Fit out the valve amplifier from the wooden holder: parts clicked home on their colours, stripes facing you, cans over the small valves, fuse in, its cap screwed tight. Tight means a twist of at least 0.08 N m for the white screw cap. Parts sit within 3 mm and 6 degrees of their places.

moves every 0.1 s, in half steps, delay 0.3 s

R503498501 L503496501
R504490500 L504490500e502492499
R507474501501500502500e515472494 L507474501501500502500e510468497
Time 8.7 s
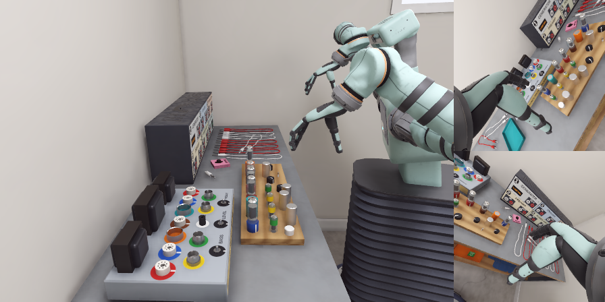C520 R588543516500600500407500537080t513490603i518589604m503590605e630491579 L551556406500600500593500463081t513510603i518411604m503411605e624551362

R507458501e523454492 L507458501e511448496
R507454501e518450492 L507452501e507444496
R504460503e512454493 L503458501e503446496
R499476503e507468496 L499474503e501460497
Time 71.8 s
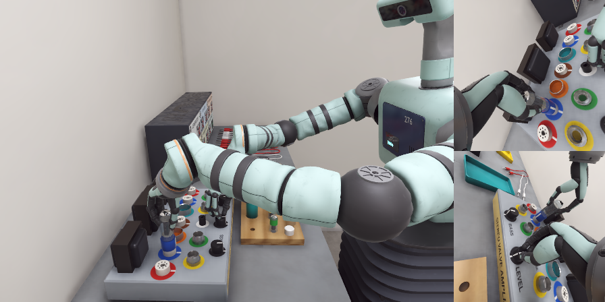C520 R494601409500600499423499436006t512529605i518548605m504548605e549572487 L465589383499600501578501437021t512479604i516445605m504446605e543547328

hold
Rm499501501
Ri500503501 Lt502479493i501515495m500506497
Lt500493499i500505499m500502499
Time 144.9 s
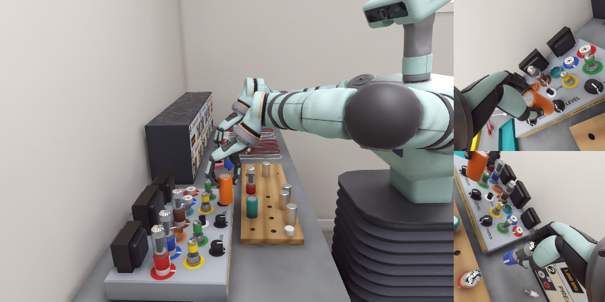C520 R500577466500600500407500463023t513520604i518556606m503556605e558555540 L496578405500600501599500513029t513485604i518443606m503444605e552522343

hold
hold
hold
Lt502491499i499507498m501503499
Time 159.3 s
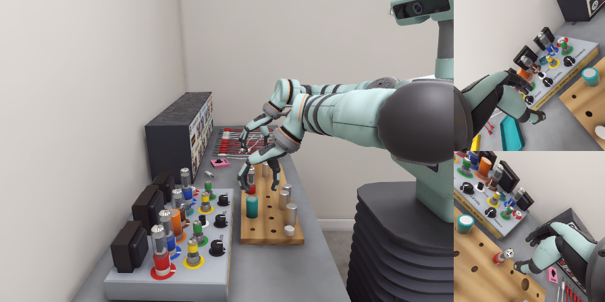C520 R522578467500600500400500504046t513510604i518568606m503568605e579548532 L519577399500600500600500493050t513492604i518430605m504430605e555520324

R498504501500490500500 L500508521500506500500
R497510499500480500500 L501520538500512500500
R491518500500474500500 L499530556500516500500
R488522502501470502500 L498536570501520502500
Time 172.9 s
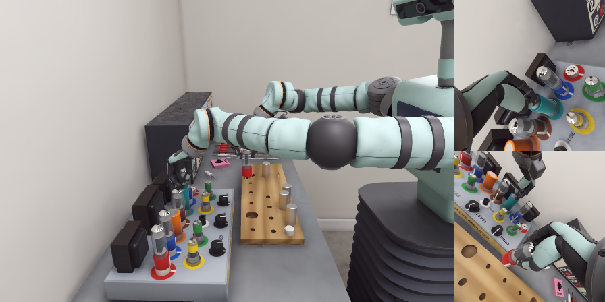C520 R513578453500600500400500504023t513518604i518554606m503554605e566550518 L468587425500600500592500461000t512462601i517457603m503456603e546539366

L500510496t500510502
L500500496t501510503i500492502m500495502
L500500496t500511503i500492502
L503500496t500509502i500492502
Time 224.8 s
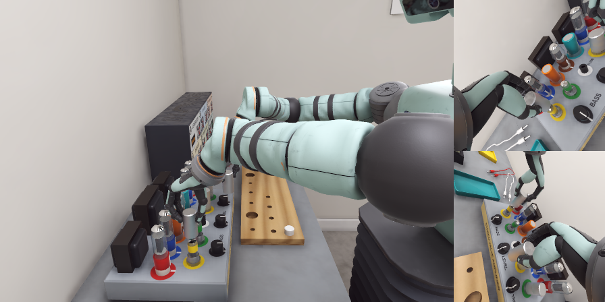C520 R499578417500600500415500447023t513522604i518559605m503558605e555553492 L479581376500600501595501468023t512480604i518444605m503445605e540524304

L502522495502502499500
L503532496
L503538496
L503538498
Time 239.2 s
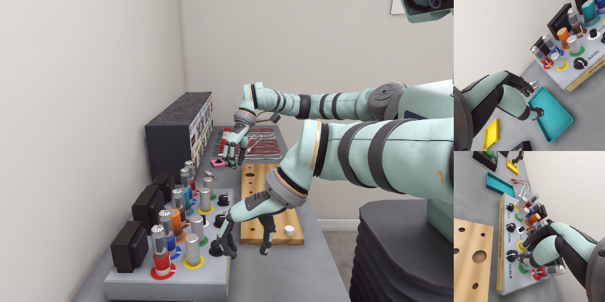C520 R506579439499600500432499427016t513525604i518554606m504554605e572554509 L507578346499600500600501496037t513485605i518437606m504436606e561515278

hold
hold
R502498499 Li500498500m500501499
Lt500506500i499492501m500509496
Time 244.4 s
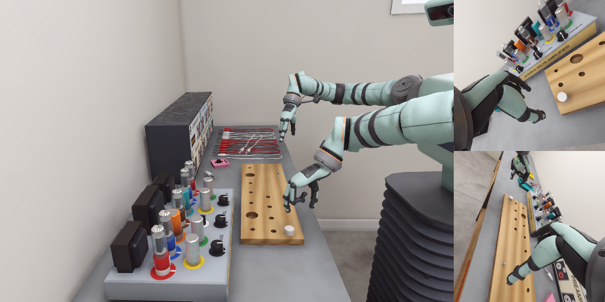C520 R554578496500600500439500421061t513489603i513589604m505537562e622552559 L543593401501600500597499525032t513491605i513428605m505463563e586522341

L496514509t501485497i501517497m500500498
L501502502500498500500t500497499i500504499m500500499
Lt499502500i499497500
Lt499507501m500500501
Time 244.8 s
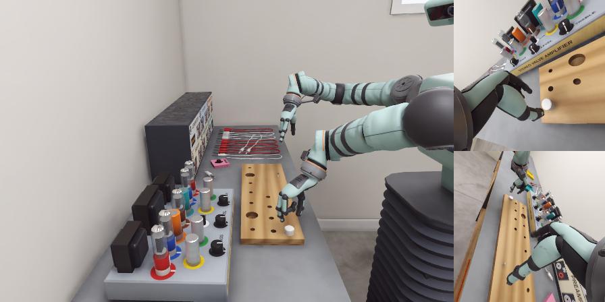C520 R554578496500600500439500421061t513489603i513589604m505537562e622552559 L539604408500600500589500546024t513486605i513436606m505463563e579528354

hold
Li500498500
L501508497
L501528497501500502500
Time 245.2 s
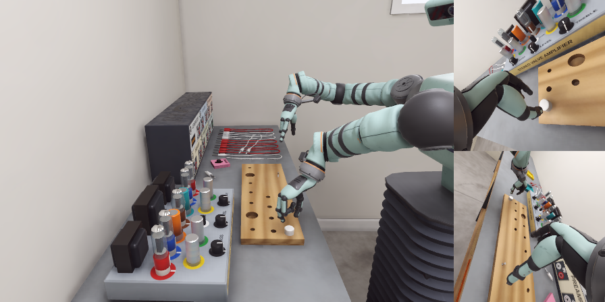C520 R554578496500600500439499421061t513489603i513589604m505537562e622552559 L539605409500600500588500547020t513483604i513438605m505463562e579528355

L503540498
L503540498
L502528499
L502510499
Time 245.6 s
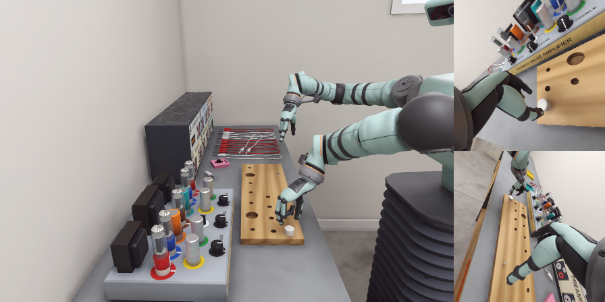C520 R554578496500600500439499421061t513489603i513589604m505537562e622552559 L538608409500600500588500547023t512485604i513436605m505463562e579530356

hold
hold
Lt500495500i500504500
hold
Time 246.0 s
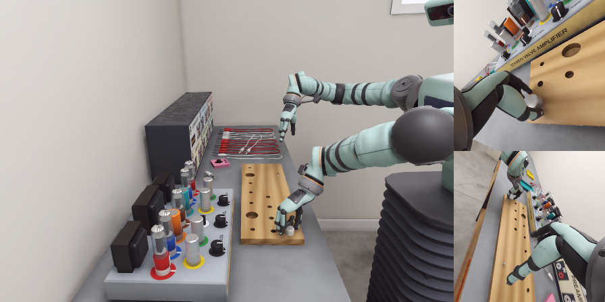C520 R554578496500600500439500421061t513489603i513589604m505537562e622552559 L538614409500600500588500547023t512485604i513436605m505463562e578535357

Lt500495500i500504500
Lt500496500i500504500
Lt500496500i500504500
Lt500496500i500504500
Lt500496500i500504500
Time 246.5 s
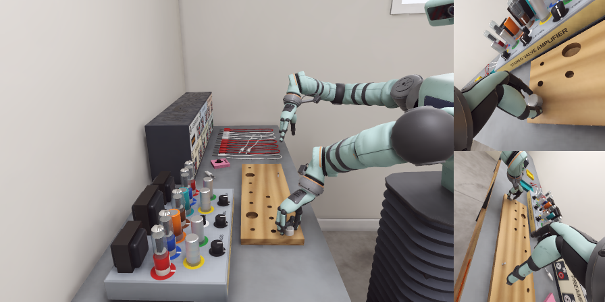C520 R554578496500600500439500421061t513489603i513589604m505537562e622552559 L538614409500600500588500547017t513481604i513440605m505463562e578535356

Lt500498499i500502499
Lt500496499i500505499m500500497
hold
R499510498t500506501i500495501 L503484498t501494499i501505499
R493534499t500510499i500490498 L503462498m500500497
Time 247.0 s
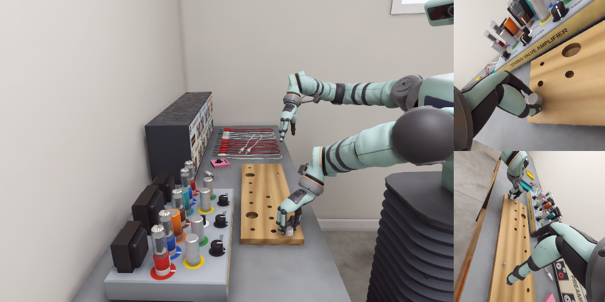C520 R554578496500600500439499421061t513489603i513589604m505537562e622552559 L538614409500600500588500547012t513478604i513443605m505463562e578535356

R488558500t500512494i500489495 L500444479500492500500i501505499
R482578501t500510494i500488488 L497432449500480500500t500495499m500500497
R479586500i500489489 L497432424500472500500e524444457
R481588499t496499492i500490492 L496436411500466500500e528452452
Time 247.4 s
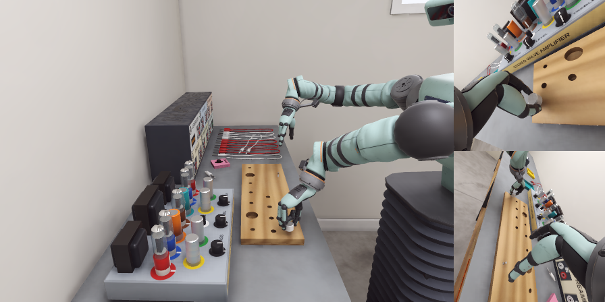C520 R552583496500600500439500421050t513495603i513580604m505537562e622554559 L539609408499600500588500548011t513477604i513444605m505463558e578532356

R484578500i501490497 L497438408500464500500e531458453
R488558500i501490499 L497438408499464498500
R493536499503500501500t499498488i501489500 L497438408499464498500
Rt500506492i500495500 L496438406500464500500
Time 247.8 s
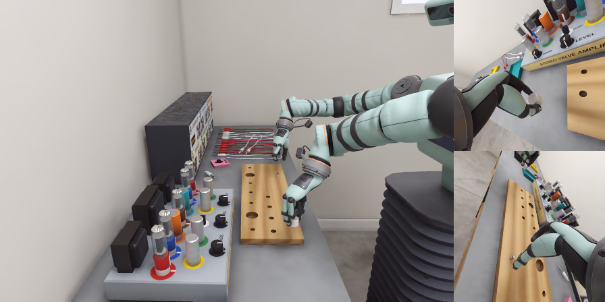C520 R548603496500600499439500421028t514510607i513566592m505537562e622565555 L537595392499600501575500566011t512477604i513444605m505463556e584521346

R502500499t501511495i500496500 L496444418498468501500
R502496499500500500500t501511498i500498500 L496456436497476499500
Rt501511499 L500472459499484498500
Rt501508500 L502486483
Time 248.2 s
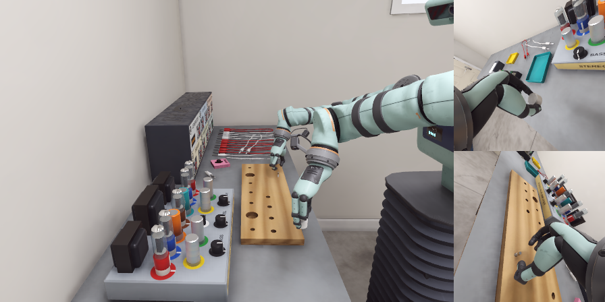C520 R546610496500600500439500421024t513509593i514556592m505537562e621570553 L537584374499600501558500582011t512477604i513444605m505463556e592513336

Rt500499499i501497499m500500499
Rt500498500i500499500m500499500 L500498500498500501500
Rt501502500i500501500m500500501
Rt501503500m500500501
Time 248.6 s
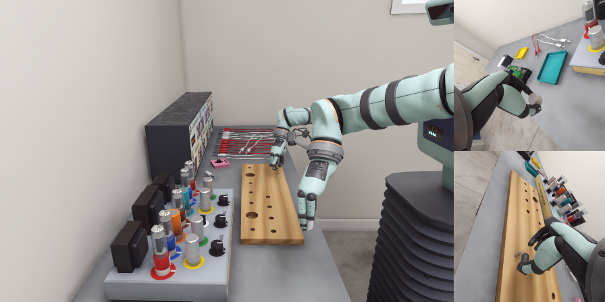C520 R546610496500600500439500421010t514523591i515554592m505537562e621570553 L536578365500600501547500588011t512477604i513444605m505463556e596510333

Rt500503500i500501500
R503500501i500497499m500500499
R503512501i500499500
R505526502t500502499i500498499m500500498
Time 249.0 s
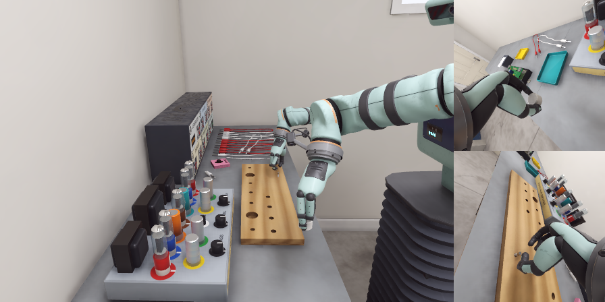C520 R546610496500600500439500421009t515523590i515554591m505537563e621570553 L536578365500600500547500588011t512477604i513444605m505463556e596510333

R505528502t500501500i500501501m500500501
R502522499498500501500m500500501
R502512499
Ri500501500
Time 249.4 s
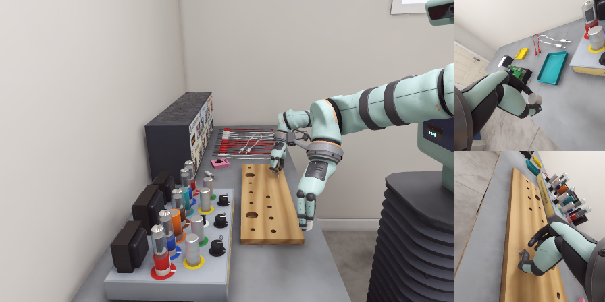C520 R546614497500600500439500421007t514525590i515552591m505536561e622572552 L536578365500600500547500588011t512477604i513444605m505463556e596510333

hold
Rt500502500i500497500
Rt500504500i500495500
Rt500504500i500495500
Ri501495500
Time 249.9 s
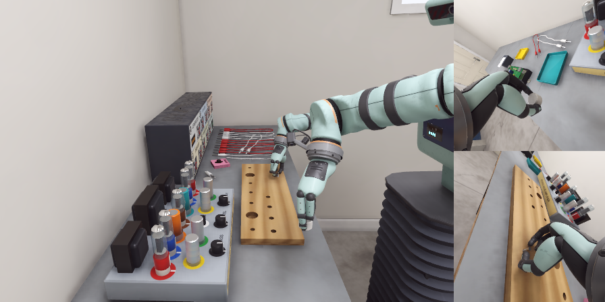C520 R546617497500600500439500421007t514525590i515554592m505536562e623574552 L536578365500600500547500588011t512477604i513444605m505463556e596510333

Ri501495500 Lt502495499i500505499
Rt500502500i501495500
Rt500503500i500495499
Rt500500499i500498499
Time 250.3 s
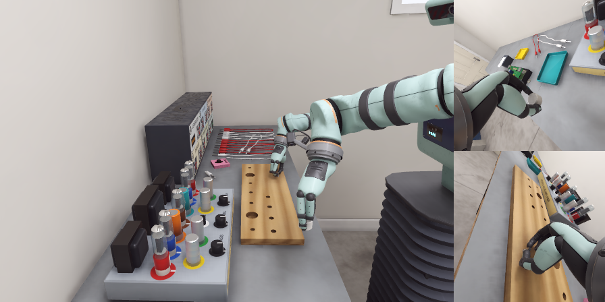C520 R546617497500600500439500421001t515529591i515548592m505536562e623574552 L536578365500600500547500588011t512477604i513444605m505463556e596510333

R502496499t500501498i500498498m500500498
R502486499m500500497
R502476499t501504499i501497499
R503470501m500500497 Lt499495499
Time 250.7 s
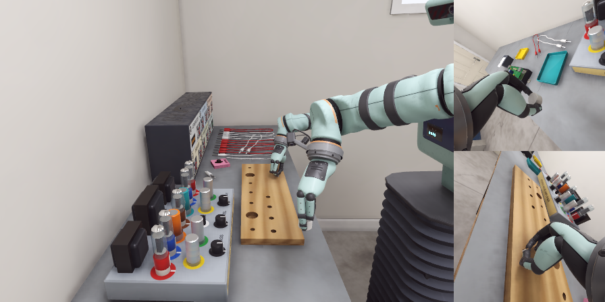C520 R546617497500600500439500421000t514529591i516545592m505536562e623574552 L536578365500600500547500588011t514477604i513444605m505463556e596510333

R503464496
R500446484
R497430470 Lt500496499i501504499
R494428448
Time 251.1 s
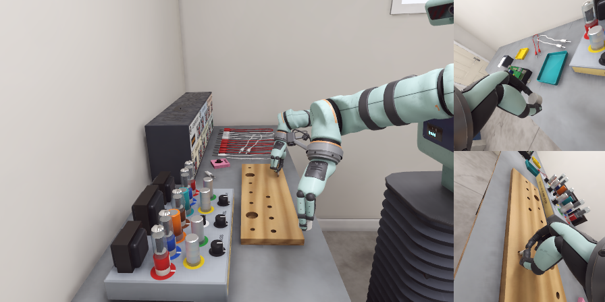C520 R546612497500600500439500421000t515530590i516545592m506537559e622572553 L536578365500600500547500588011t513477604i513444605m505463556e596510333

R490432428 Lm500500501
R489434419
R489434419e440480458
R490434421e442478452
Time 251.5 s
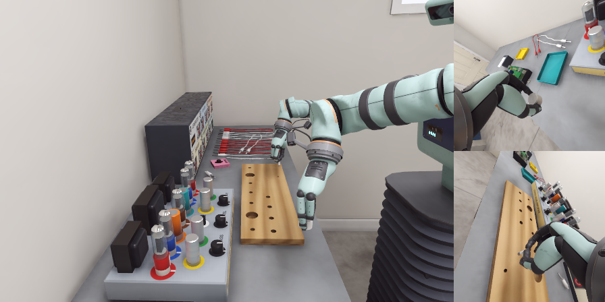C520 R545598488500600500439500421000t515530590i516545592m506537558e617566552 L536578365500600500547500588011t513477604i513444605m505463556e596510333

R492436424e446472452
R494446439e456474458
R496462456
R498478476
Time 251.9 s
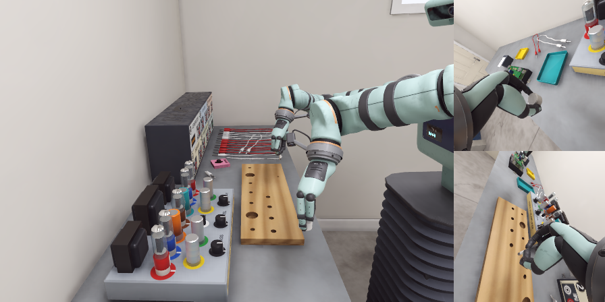C520 R542584470500600500439500421000t515530590i516545592m506537558e604560543 L536578365500600500547500588011t513477604i513444605m505463557e596510333

hold
hold
hold
hold
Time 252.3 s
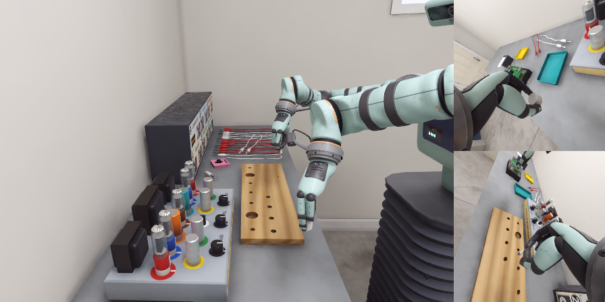C520 R541578462500600500439500421000t515530590i516545592m506537558e597555536 L536578364500600500547500588011t513477604i513444605m505463557e596510333

B501500500
B507502500
B519506500
B532510500
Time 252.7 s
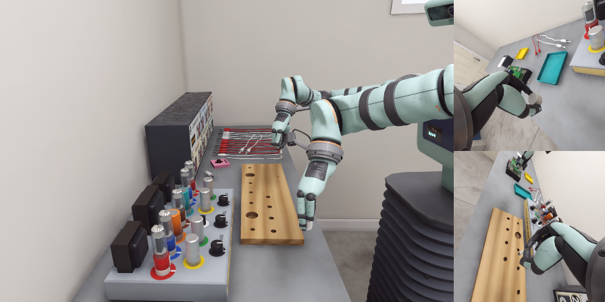C520 R541578462500600500439500421000t515530590i516545592m506537558e597556536 L536578365500600500547500588011t513477604i513444605m505463557e596510333

B542513499
B548515499
B551516500
B548516500
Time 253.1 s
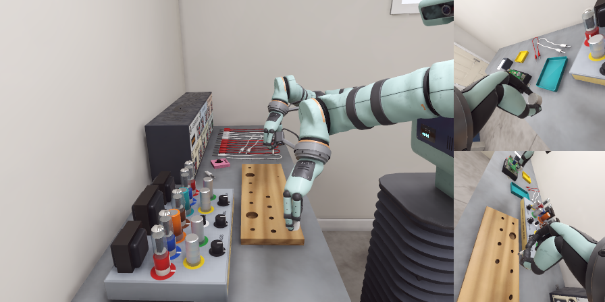C520 R535577460499600499439499421000t515530590i516545592m506537558e589556534 L529577363499600500547501588011t513477604i513444605m505463557e587511331

B542514500
B533510500
B521506500
R509494504
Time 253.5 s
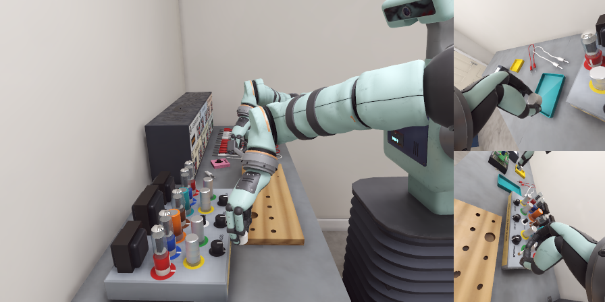C520 R508578453500600500439500421000t515530590i516545592m506537558e567556529 L502578356500600500547500588011t513477604i513444605m505463557e566510325

hold
hold
hold
hold
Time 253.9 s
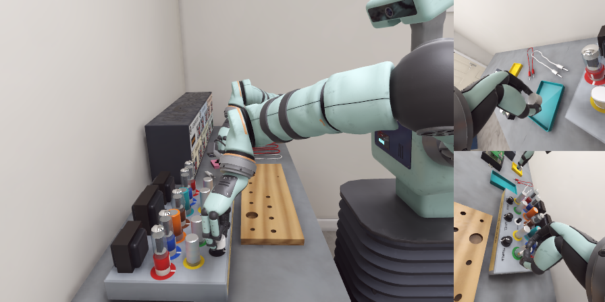C520 R501578451500600500439500421000t515530590i516545592m506537558e558555527 L495578354500600500547500588011t513477604i513444605m505463557e556510322

hold
L500498500
hold
hold
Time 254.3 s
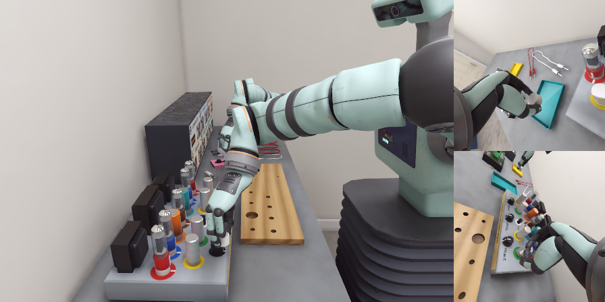C520 R502578452500600500439500421000t515530590i516545592m506537558e558556526 L496578355500600500547500588011t513477604i513444605m505463557e556510323

hold
R490504478
R477512451498500501500
R468516431497500504500
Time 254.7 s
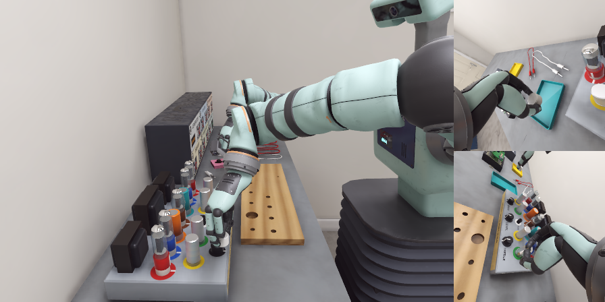C520 R502577452500600500439500421000t515530590i516545592m506537558e558555526 L496578355499600500547500588011t513477604i513444605m505463557e556510323

R463518417497500504500
R460518412497500504500
R460520412497500504500
R461520414496502505500
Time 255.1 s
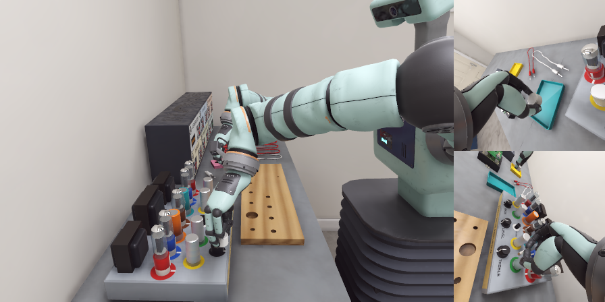C520 R496581440499600499439498421000t515530590i516545592m506537558e553557518 L496578355500600500547500588011t513477604i513444605m505463557e556510323

R462522416497502506500
R465528425
R474534441497500504500
R488540466
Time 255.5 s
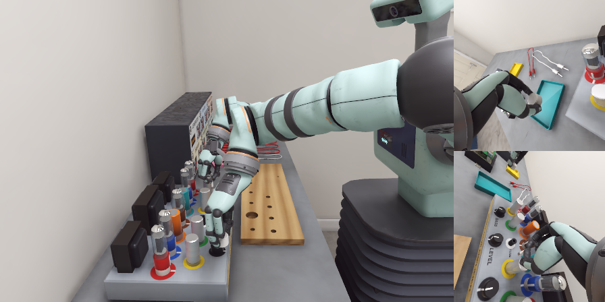C520 R486586421498600497438496421000t515530590i516545592m506537558e546559499 L496578354500600500547500588011t513477604i513444605m505463557e556510323

R497540490
R501524502
hold
hold
